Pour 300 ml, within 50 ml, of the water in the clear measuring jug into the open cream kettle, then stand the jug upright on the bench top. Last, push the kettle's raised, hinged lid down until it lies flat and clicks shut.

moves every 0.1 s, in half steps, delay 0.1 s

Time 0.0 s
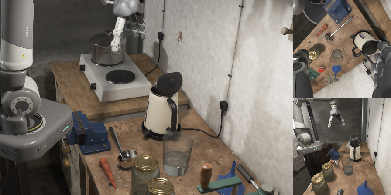C529 R489649622500600500541500591152t500408676i530590678m500590678r470590678e412578561

hold
R502502499499498498500
R506508495496492498500
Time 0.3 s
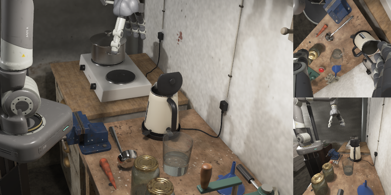C529 R489649622500600500541500591152t500408676i530590678m500590678r470590678e412578561

R512514490492486499500
R518522487489480499500
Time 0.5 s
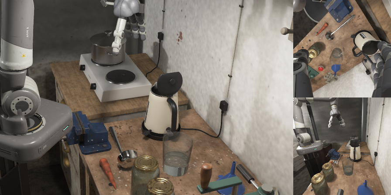C529 R490650621501600497536503593152t500408676i530590678m500590678r470590678e413578561

R523526484487474497500
R523530481485470497500
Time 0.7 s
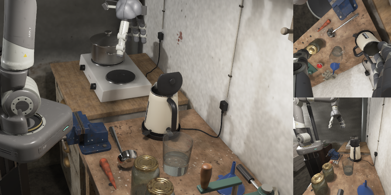C529 R493653619502600492526507596152t500408676i530590678m500590678r470590678e415578562

R525530479482468497500
R526530481482468500500
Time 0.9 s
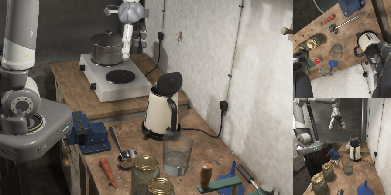C529 R495657617505599486514513598152t500408676i530590678m500590678r470590678e418579563

R526530481482468500500
R526528481484468500500
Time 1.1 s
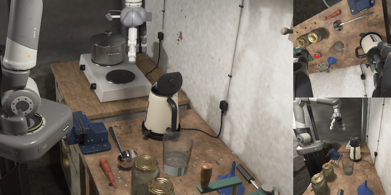C529 R499660615506598480502520598152t500408676i530590678m500590678r470590678e421579564

R523528481484468500500
R521528482483468501500
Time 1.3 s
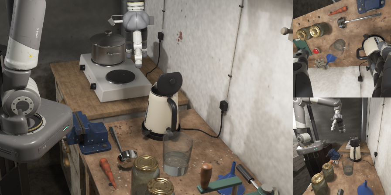C529 R501663612509596475490526596152t500408676i530590678m500590678r470590678e423580565

R523528484483468504500
R523528484483468504500
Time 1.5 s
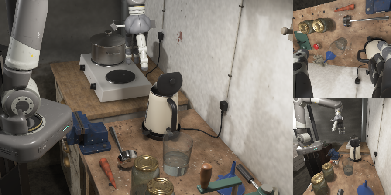C529 R504666611511595470477532592152t500408676i530590678m500590678r470590678e425580566

R521528482484468503500
R521528485484468503500
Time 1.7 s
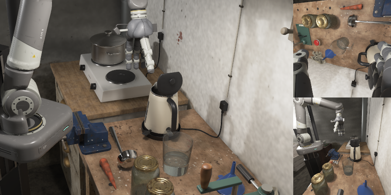C529 R507670609514593465466537586152t500408676i530590678m500590678r470590678e427581567

R520528486484468506500
R520528486484468506500
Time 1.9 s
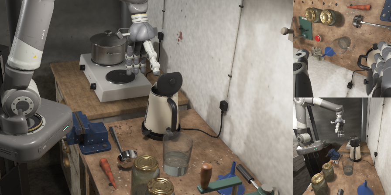C529 R509673607516591461454542579152t500408676i530590678m500590678r470590678e430582568

R520528486484468506500
R518528485485468507500
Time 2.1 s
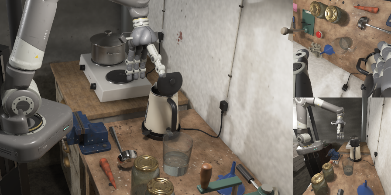C529 R511675606518589459447544572152t500408676i530590678m500590678r470590678e431582568

R520528486484468508500
R519528489484470508500
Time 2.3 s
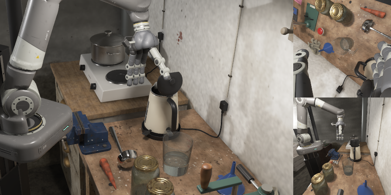C529 R514679604521587455434547559152t500408676i530590678m500590678r470590678e434583570

R518530490485470507500
R517528489485468507500
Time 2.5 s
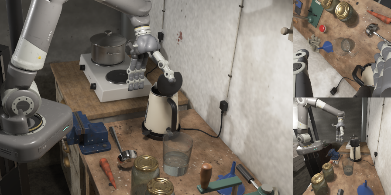C529 R516682603524584452427548548152t500408676i530590678m500590678r470590678e436584571

R517528489484468508500
R518530490485470510500
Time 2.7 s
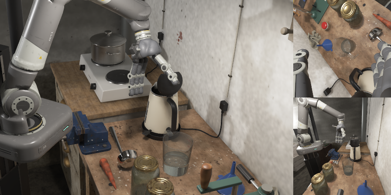C529 R517684602527583451421548538152t500408676i530590678m500590678r470590678e437584571

R518532490485470510500
R518530490485468510500
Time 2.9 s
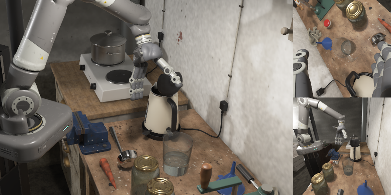C529 R520689600530580449414546522152t500408676i530590678m500590678r470590678e440586572

R516528492485468510500
R516530492483470511500
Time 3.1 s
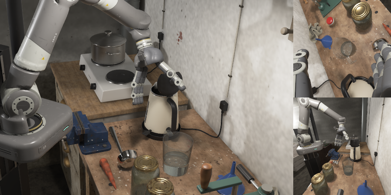C529 R522691600533579448411544512152t500408676i530590678m500590678r470590678e441586573

R516532492483470511500
R515532493485470510500
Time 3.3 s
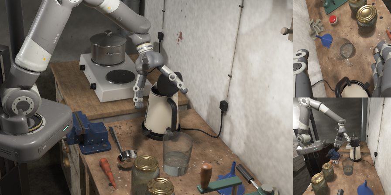C529 R524696599536577447408539495152t500408676i530590678m500590678r470590678e444588574

R512532493486470512500
R513532494485470513500
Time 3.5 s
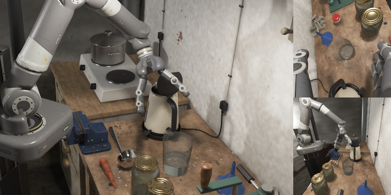C529 R525698598538575447408536485152t500408676i530590678m500590678r470590678e445588574

R516532494485470513500
R515532496485470513500
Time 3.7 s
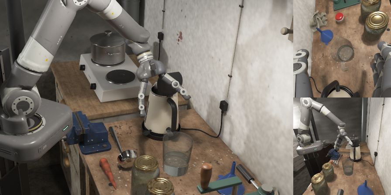C529 R527703597541574447409529470152t500408676i530590678m500590678r470590678e448590576

R512532495483468511500
R512532495485468510500
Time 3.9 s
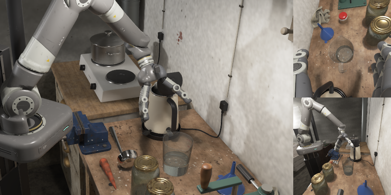C529 R529707597544572447412522457152t500408676i530590678m500590678r470590678e450592577

R512534495486470512500
R512534495485472513500
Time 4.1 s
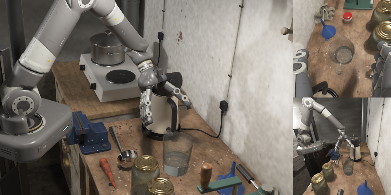C529 R530710596547571448417515446152t500408676i530590678m500590678r470590678e452593577

R512530498486472512500
R509528498488474510500
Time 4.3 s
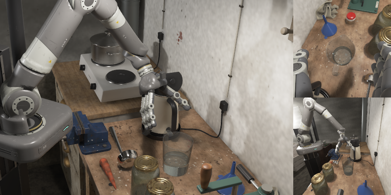C529 R532714596549571449423508436152t500408676i530590678m500590678r470590678e454594578

R505522496489480509500
R504514499492486506500
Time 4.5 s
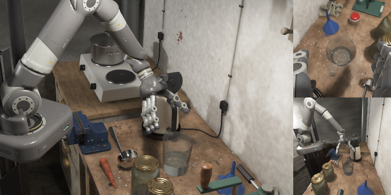C529 R532716596551570450428503431152t500408676i530590678m500590678r470590678e455595578

R503508500497492503500
hold
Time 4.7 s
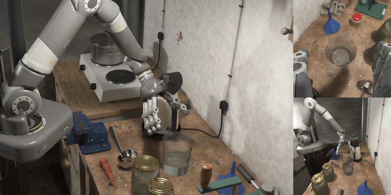C529 R533718596552570451431500428152t500408676i530590678m500590678r470590678e456595579

hold
R500502500t500501500i500499500m500499500r500499500
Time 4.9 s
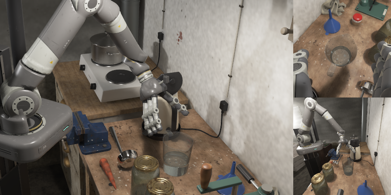C529 R533718596552570451431500427152t500408676i530590678m500590678r470590678e456595579

R502512499499500498500t500509500i500491500m500491500r500491500
R505524496496500495500t500512500i500488500m500488500r500488500
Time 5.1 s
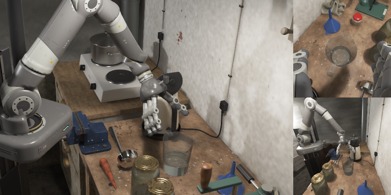C529 R533718596552570451431500427152t500408676i530589678m500589678r470589678e456595579

R509542495492500494500t500511500i500489500m500489500r500489500
R510560494491500492500t500502500i500501500m500501500r500501500
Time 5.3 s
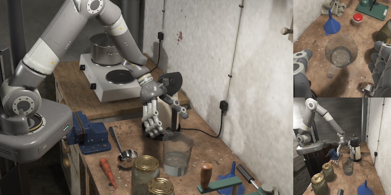C529 R534723595554567449431500427137t500418677i530579679m500579679r470579679e459599582

R514572491491502489500t500508502i500497501m500497501r500497501
R515576487491500489500t500500499i500498499m500498499r500498499
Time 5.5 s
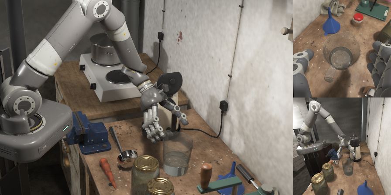C529 R536731594556563446431500428139t500419677i530581679m500581679r470581679e464605587

R516570484494500492500t500502499i500497499m500497499r500497499
R514560486496500495500t500499499i500502499m500502499r500502499
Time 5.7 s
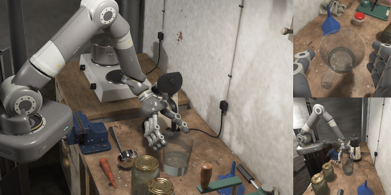C529 R537737593557560445431500428132t500422677i530577679m500577679r470577679e467609590

R511544488t500510501i500496501m500496501r500496501
R508534491t500501499i500499500m500499500r500499500
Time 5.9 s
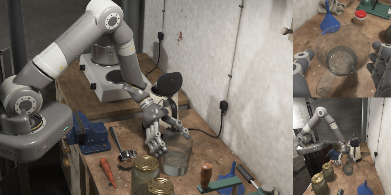C529 R539743591558559444430500428134t500421676i530578678m500578678r470578678e471614593

R508526491t500505501i500496501m500496501r500496501
R506520492t500496499i500501499m500501499r500501499
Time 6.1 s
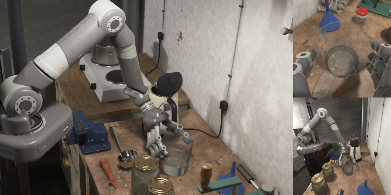C529 R540748590558559444430500428127t500425677i530575679m500575679r470575679e474618594

R505510496
hold
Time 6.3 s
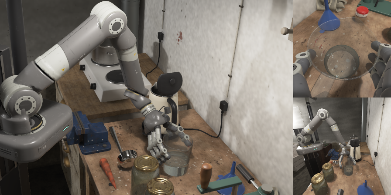C529 R541749590558559444430500428129t500423677i530575678m500575678r470575678e474619594

Ri500501500m500501500r500501500
hold
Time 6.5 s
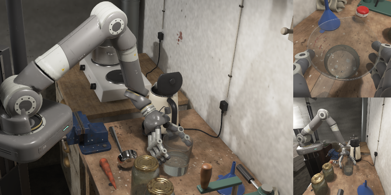C529 R541749590558559444431500428131t500422676i530576678m500576678r470576678e474619594

Rt500505499i500495500m500495500r500495500
Rt500505500
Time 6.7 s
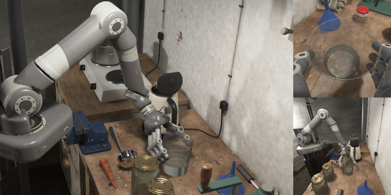C529 R541749590558559444431500428131t500422676i530576678m500576678r470576678e474619594

Ri500495500m500495500r500495500
Rt500502500i500494500m500495500r500495500
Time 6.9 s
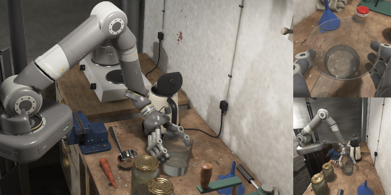C529 R541749590558559444431500428123t500426676i530572678m500572678r470572678e474619594

Rt500502500i500494500m500494500r500494500
hold
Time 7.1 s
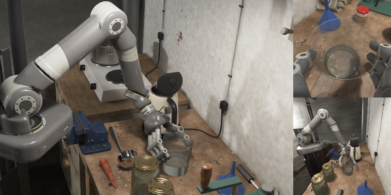C529 R541749590558559444431500428119t500427676i530568678m500569678r470569678e474619594

Rt500503500i500494500m500494500r500494500
Rt500503500i500494500m500494500r500494500
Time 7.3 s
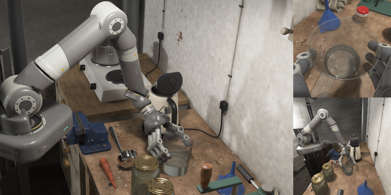C529 R541749590558559444431500428115t500428676i530566678m500566678r470566678e474619594

Rt500504500i500494500m500499500r500494500
R500500500t500504500i500500501r500494500
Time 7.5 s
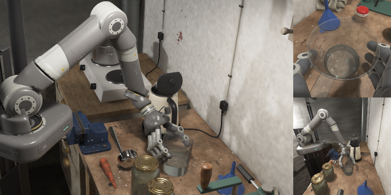C529 R540749590558559444431500428112t500429676i530564678m500565678r470563678e474619594

Rt500499500i500501500r500494500
Rr500494500
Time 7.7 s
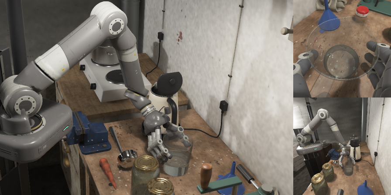C529 R540749590558559444431500428111t500431676i530565678m500565678r470560678e474619594

Rt500505500i500496500m500496500r500497500
Rt500517501i500491501m500491501r500493501
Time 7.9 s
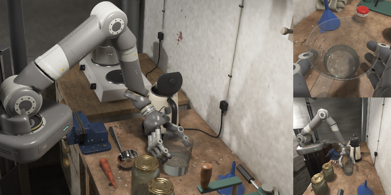C529 R541749590558559444431500428112t500430676i530564678m500565678r470559678e474619594

Rt500527500i500486501m500486501r500488501
Rt500527499i500486500m500486500r500486500
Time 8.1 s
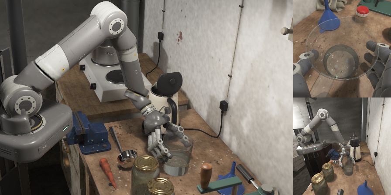C529 R541749590558559444431500428107t500433676i530562678m500563678r470559678e474619594

R499498498t500528499i500485500m500485500r500485499
R497488500i500485500m500485500
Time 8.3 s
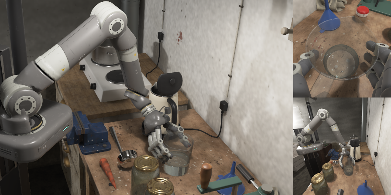C529 R541749590558559444431500428106t500433676i530562678m500562678r470558678e474619594

R496474501
R493454504
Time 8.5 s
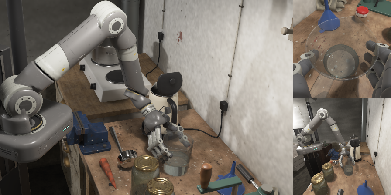C529 R540747590558559444431500428106t500433676i530562678m500562678r470558678e473617593

R484438506e472458482
R468428511
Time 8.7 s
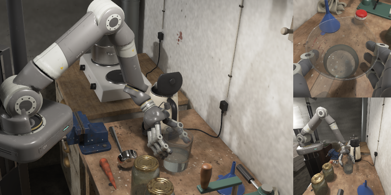C529 R539740591558559444431500428106t500433676i530562678m500562678r470558678e470613591

R452422517
R436424530
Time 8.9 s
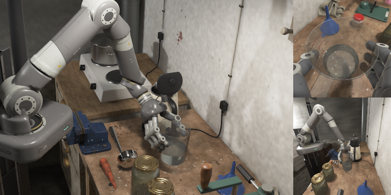C529 R534732592558559445431500428106t500433676i530562678m500562678r470558678e464606589

R429428536
R425438544501502502500
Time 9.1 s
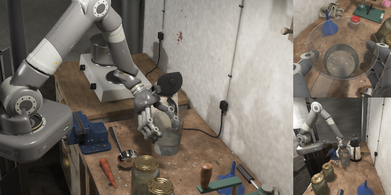C529 R526724596558559445431500428106t500433676i530562678m500562678r470558678e457600589

R425444550504504502500
R425448557508504504500
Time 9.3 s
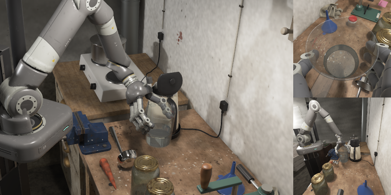C529 R519720600558560445431501428106t500433676i530562678m500562678r470558678e454598588

R427452566512504505500
R434454574518502509500
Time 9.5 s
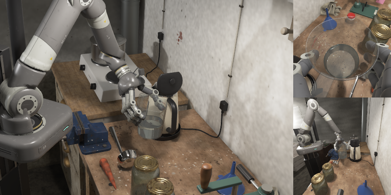C529 R509713609556564447430503429106t500433676i530562678m500562678r470558678e445592587

R440456578520502509500
R450458584523502509500
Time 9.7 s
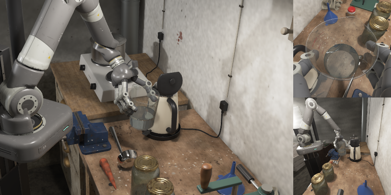C529 R502708617553570452429506430106t500433676i530562678m500562678r470558678e441590585

R459462591527502511500
R473464598529502513500
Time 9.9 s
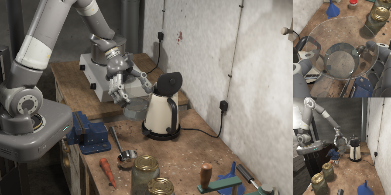C529 R497705627550576459428510431106t500433676i530562678m500562678r470558678e438588584

R484468599527504511500
R499472602527502511500
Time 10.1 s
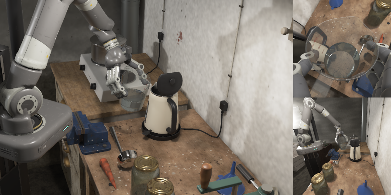C529 R495701638546582466427514433106t500433676i530562678m500562678r470558678e438588584

R509476604527502511500
R525480602526502509500
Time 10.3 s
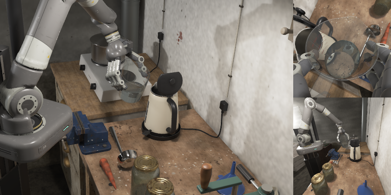C529 R495699647543586472426516435106t500433676i530562678m500562678r470558678e439589584

R536486600524500506500
R547492596521500506500
